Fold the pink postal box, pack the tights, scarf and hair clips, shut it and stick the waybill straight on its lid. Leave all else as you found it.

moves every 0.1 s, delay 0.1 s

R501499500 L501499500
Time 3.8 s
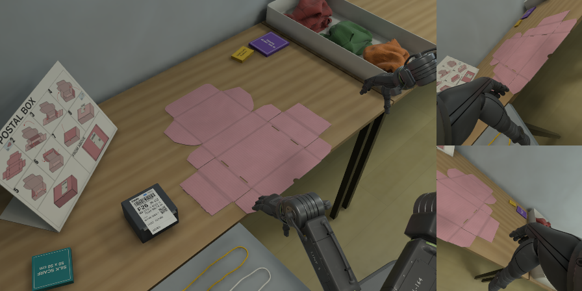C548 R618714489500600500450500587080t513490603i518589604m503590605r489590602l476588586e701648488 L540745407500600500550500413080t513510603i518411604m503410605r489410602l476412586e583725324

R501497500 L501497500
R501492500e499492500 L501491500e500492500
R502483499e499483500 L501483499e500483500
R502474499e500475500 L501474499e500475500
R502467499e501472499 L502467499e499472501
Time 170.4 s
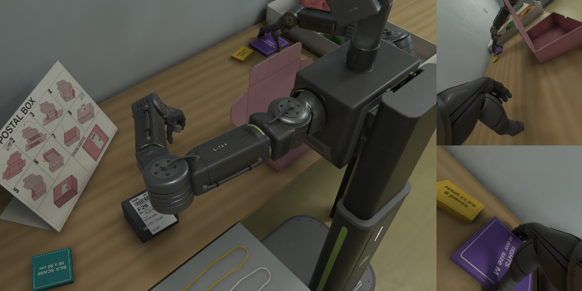C548 R558766637498600503435497576080t513480598i518598600m503597601r490597599l476588586e623704565 L471733474500600500459500409049t513491604i517430606m504430605r490430602l477428592e477676384

R501475499
R500457499
R500443499e513475508
R501436499t497511503i500492503r500495502
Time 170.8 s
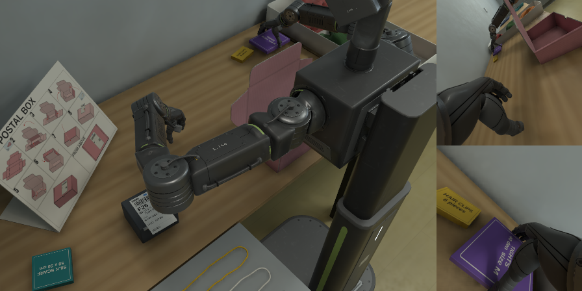C548 R558758637498600503435497576080t513480598i518598600m503597601r490597599l476588586e627700567 L471733474500600500459500409049t513491604i517430606m504430605r490430602l477428592e477676384

R501445499
R501464499
Rt497510503r500493502
hold
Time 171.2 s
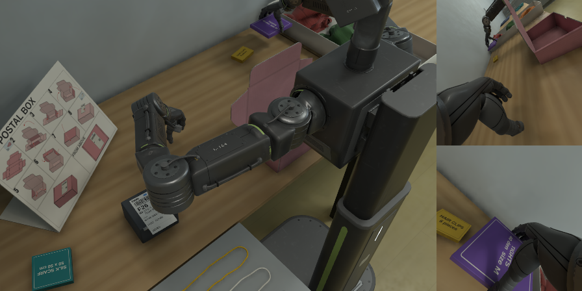C548 R558742637498600503435497576080t513481599i518598599m503598601r490598599l476588586e630694568 L471733474500600500459500409049t513491604i517430606m504430605r490430602l477428592e477676384

hold
hold
B499500500
B491503500
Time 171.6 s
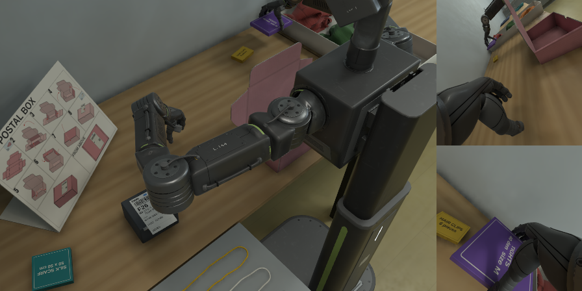C548 R558741637498600502435497576080t513481599i518598599m503598601r490597598l476588586e630694568 L471733474500600500459500409049t513491604i517430606m504430605r490430602l477428592e477676384

B477509501
B463514501
B456516502
B457516502
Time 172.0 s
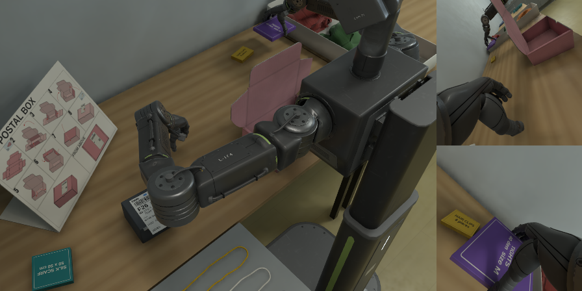C548 R563741623498600502434497575080t513481599i518598599m503598601r490597598l476588586e635694555 L476733460500600500459500409049t513491604i517430606m504430605r490430602l477428592e483676369

B466513501
B482507500
hold
Rt496509503r501493503
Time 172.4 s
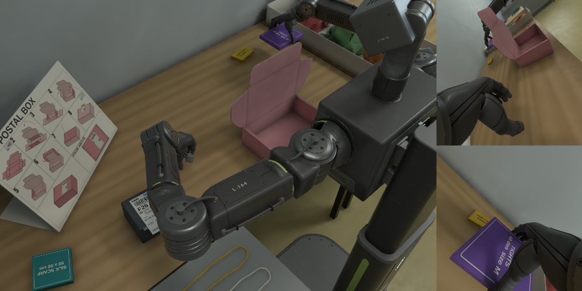C548 R565740613498600503434497575080t513481599i518598599m503598601r490597598l476588586e637694545 L479733450500600501459501409049t513491604i517430606m504430605r490430602l477428592e486676360

hold
hold
Ri500493503r501491503
hold
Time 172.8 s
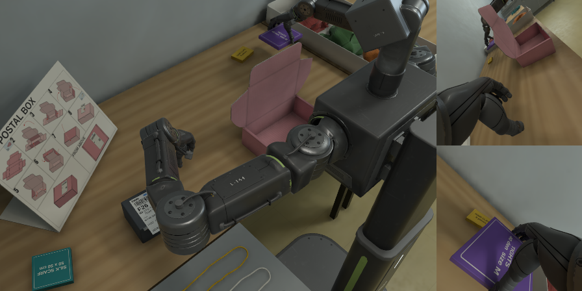C548 R565741614498600502434497575080t512480598i518598600m504598601r490597599l476588586e638694546 L479733451500600500459500409049t513491604i517430606m504430605r490430602l477428592e486676360

hold
hold
R501499500
hold
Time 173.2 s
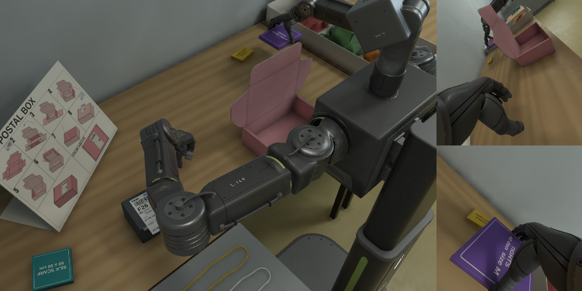C548 R565741614498600502434497575080t512480598i518598600m504598601r490597599l476588586e637694546 L479733451501600500459500409049t513491604i517430606m504430605r490430602l477428592e486676360

hold
Rt498510503m500494501r500491503
hold
R504499494500498500500
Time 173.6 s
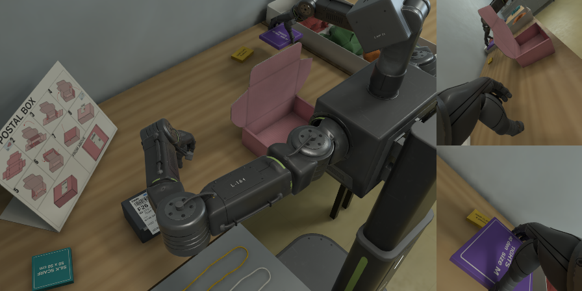C548 R565741614498600502434497575080t513481598i518598600m503598601r490597599l476588586e637694546 L479733451500600500459500409049t513491604i517430606m504430605r490430602l477428592e486676360

R514499479500491500500
R524499462500483500500
R532499451500478500500
R535499446500475500500
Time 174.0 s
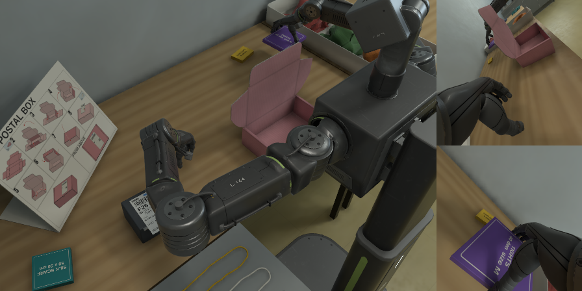C548 R571741605498600503424497565080t513481598i518598600m503598601r490597599l476588586e649694543 L479733451501600500459500409049t513491604i517430606m504430605r490430602l477428592e486676360

R536499444499475500500
R535499444499474500500
R535500444498475500500
R535499444498474500500
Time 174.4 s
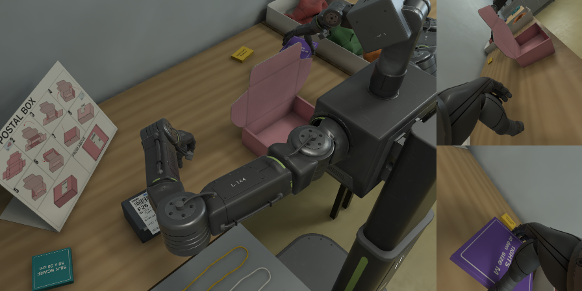C548 R582741588497600503409496542080t513481598i518598600m503598601r490597599l476588586e667690537 L479733451501600500459500409049t513491604i517430606m504430605r490430602l477428592e486676360

R535499444498474500500
R535499443499474500500
R535499443499475500500
R535499444499475500500
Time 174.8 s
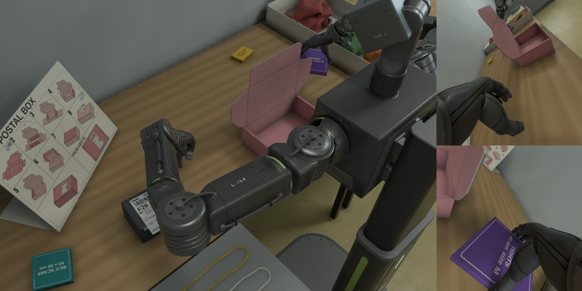C548 R593741570497600502401497515080t513481598i518598600m503598601r490597599l476588586e679682530 L479733451501600500459500409049t513491604i517430606m504430605r490430602l477428592e486676360

R535499444498475500500
R534500444498474500500
R533500443498474500500
R527500442499475500500e518478478
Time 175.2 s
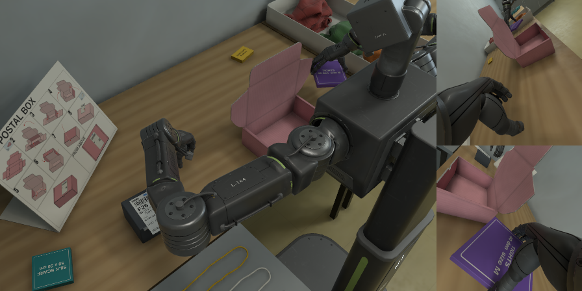C548 R604741552497600500401497487080t513481598i518598600m503598601r490597599l476588586e688672522 L479733451501600500459500409049t513491604i517430606m504430605r490430602l477428592e486676361

R514499440499475500500
R498499440499476500500
R478500442499479500500
R461500447499482500500
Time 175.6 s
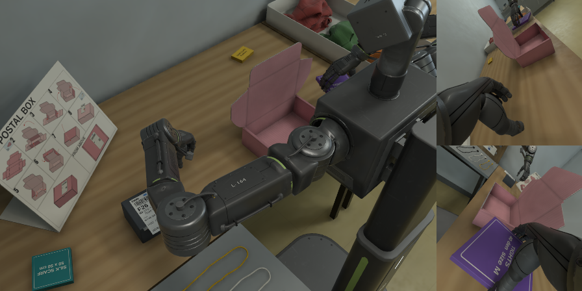C548 R605741533497600500408497462080t513481598i518598600m503598601r490597599l476588586e690669519 L479733451500600500459500409049t513491604i517430606m504430605r490430602l477428592e486676361

R449500452499486500500
R444500456499488500500
R442500459500490501500
R441500460500490501500
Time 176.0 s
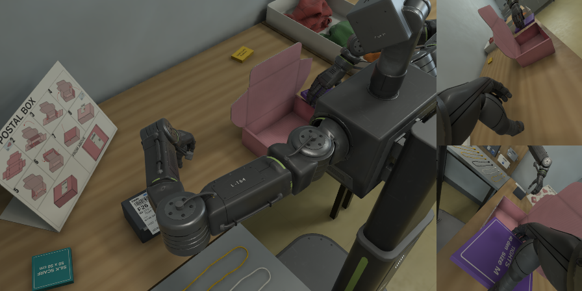C548 R588742519498600498415497448080t513481598i518598600m503598601r490597599l476588586e680683530 L479733451500600500459500409049t513491604i517430606m504430605r490430602l477428592e486676361

R441499459500490501500e439549531
R440499459500490501500t497508503i500494503m500493502r501490503e431546527
R441499459500490501500e426540522
R446499463500491501500
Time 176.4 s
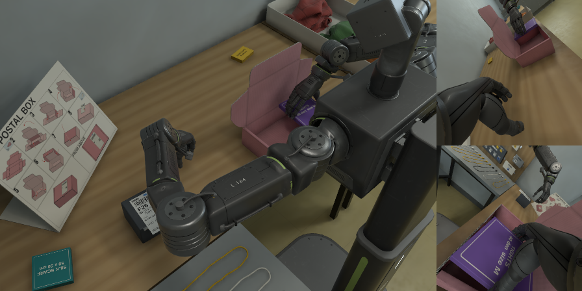C548 R569742506498600498421497439080t513480598i518598600m503597601r490596599l476588586e659698539 L479733451500600500459500409049t513491604i517430606m504430605r490430602l477428592e486676361

R464499474500494501500
R482499486t497510503m500494501r500492503
hold
hold
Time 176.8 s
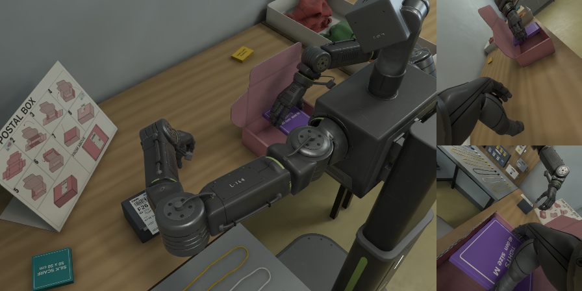C548 R559742499498600498424497435080t513480598i518598600m503597601r489597599l476588586e646703541 L479733451501600500459500409049t513491604i517430606m504430605r490430602l477428592e486676360

hold
Rr501490503
hold
R501500500
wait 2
R501521500500499500500
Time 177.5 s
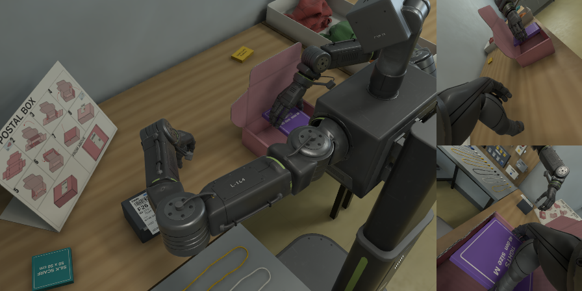C548 R559742499497600498424496435080t513480598i518598600m503597601r490596599l476588586e647704541 L479733451501600500459500409049t513491604i517430606m504430605r490430602l477428592e486676360

R500541500
R500556500
R501557500
R502547500
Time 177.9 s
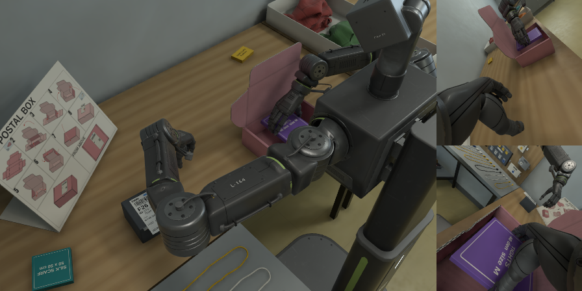C548 R559754500498600497425496434080t513480598i518598600m503597601r490596599l476588586e647709538 L479733451501600500459500409049t513491604i517430606m504430605r490430602l477428592e486676360

R502534499
R502519499
Rt496509503m501493502r501491503
hold
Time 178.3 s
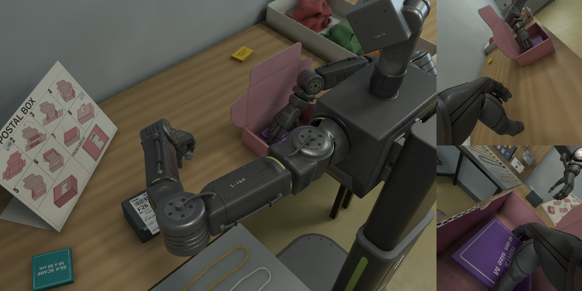C548 R559765499498600497425496434080t513480598i518598600m503597601r490596599l476588586e647713536 L479733451500600500459500409049t513491604i517430606m504430605r490430602l477428592e486676360

hold
hold
Lt500505501i500494499m500498500r500499500
Lt500518499i501480496m500486498r500492500l499497499
Lt499530493i500470491m500474494r500483498l498487495
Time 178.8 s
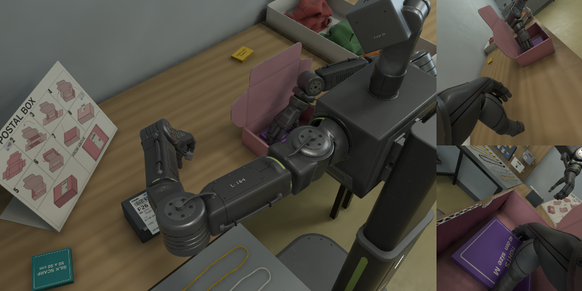C548 R559766499497600497425496434080t513480598i518598600m503597601r490596599l476588586e647713536 L479733451501600500459500409061t513498605i517422605m504426605r490428602l477428592e486676360

Lt499531487i500471488m500467489r500473493l498477488
Lt499522486i500481489m500473487r500472489l498472481
Li500489492r500476488l500482486
Lt501505495l500491491
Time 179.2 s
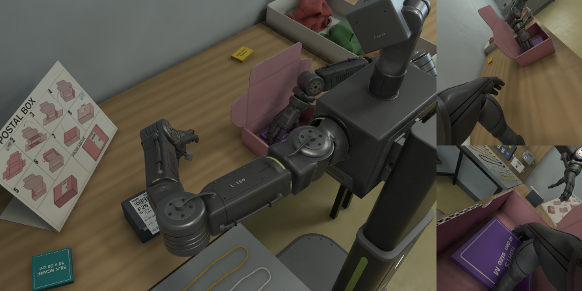C548 R559766499497600497425496434080t513480598i518598600m503597601r490596599l476588586e647713536 L479733451501600500459500409080t512529591i518392592m503391592r490395592l475399575e486676360

Lt501502498l499496495
Rt500508503i500495502m501495501r500493502 L500499497500499500500t501501499r500498498l499497496
Rt498502501i500498500m500498500r500498501 L492499482500492500500
Rt500499500i500501500m500501500r500501500 L483499464500484500500
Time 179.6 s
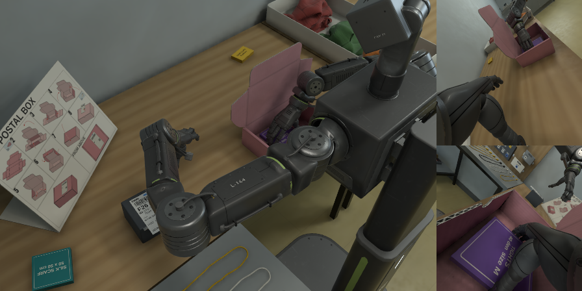C548 R559766500497600497425496434080t513480598i518598599m503598601r490597599l476588586e647713536 L478733450501600500461500408080t513531589i518390590m503390591r490389588l474396571e486676359

Rt499499499i500501499m500501499r500501499l500501499 L475499450500478500500
R501496499t499498499i500501499m500502499r500501499l500502498 L473499443500476500500
R500478500t499498498i500501498m500502498r500502498l500503498 L471499442500475501500
R500456500t501496496i500507494m500505496r500507495l500508495 L471500442500475501500e540504466
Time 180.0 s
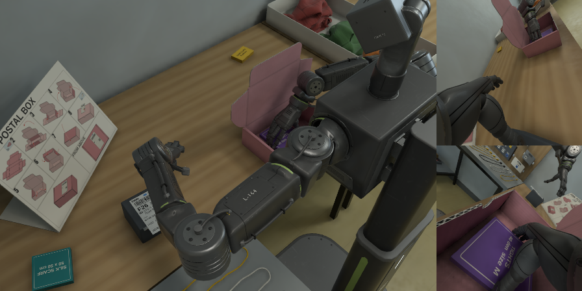C548 R559764499498600498425497434080t512477597i517599600m503600600r490599598l477587586e647712537 L470733433501600501485501401080t513531589i518390590m503390591r490389587l474396571e498677346

R501438500t499492492i500512489m500509492r500511491l498515488 L471500442500475501500
R504434502t500494494i500510491 L472500442500475500500
R516449514l499508492 L471499442500475500500
R530468528i500501499l500504496 L472499442500475500500
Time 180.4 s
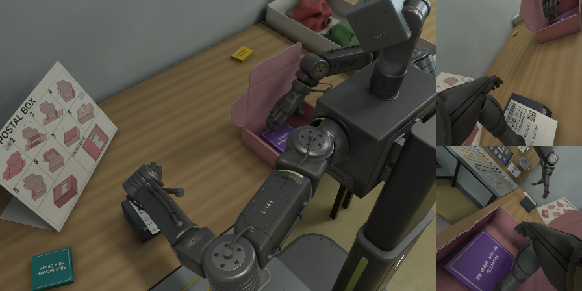C548 R560745501497600498425497434080t512470590i517609591m503609592r489610589l475600575e648705540 L460733414500600502514502401080t513531589i518390590m503390591r490389587l474396571e510678337

R541482539l500503496 L472499442500475500500e527503486
R546489544l499503496 L472499442499475501500
R547491546l499503497 L472499442499475501500
R547492546t500500501 L471500442499475501500
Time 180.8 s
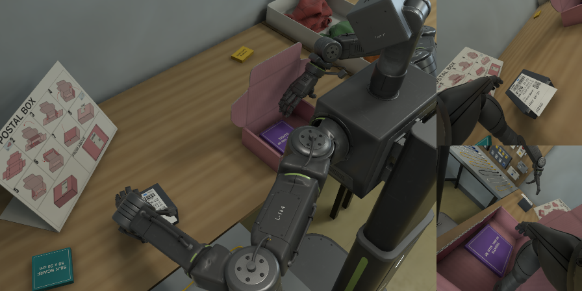C548 R573740514497600498425496434080t513470590i517609591m503609592r489610589l475602573e664694537 L451733396500600502541502409080t513531589i518390590m503390591r490389587l474396571e519678333

R547492547 L471500442500475500500
R548492546 L471499442500474500500
R548492547 L471499443500474501500
R548492547 L471499443499475501500e503501499
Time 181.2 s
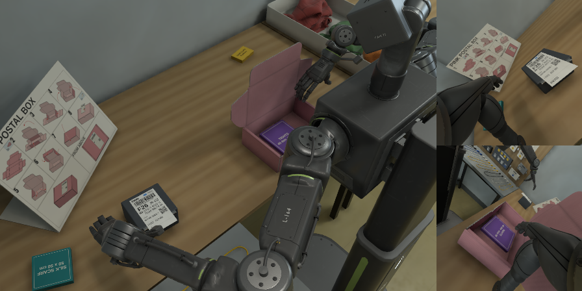C548 R588737529497600497425496434080t513470591i517609591m503609592r489610589l474604571e677684532 L441733377500600502565502424080t513531589i518390590m503390591r490389587l474396571e523678331

R548492547 L470499443499475501500
R548492546 L470500444499475501500
R548492547 L469501450499475501500
R545492544 L469502458499475501500
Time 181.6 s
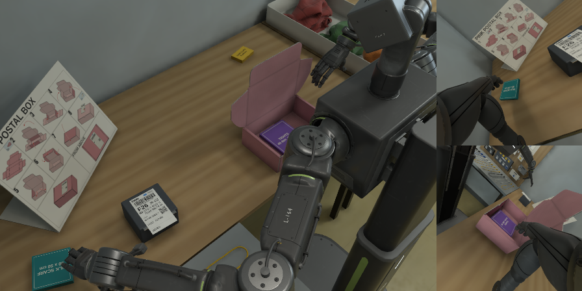C548 R603735544497600497425496434080t513470591i517609591m503609592r489610589l474604571e683677527 L431733359499600502583502445080t513531589i518390590m503390591r490389587l474396571e522678331

R533495533 L467503473499475501500
R519497518 L465505489499474501500
L463508507499474501500
L461511523499475501500
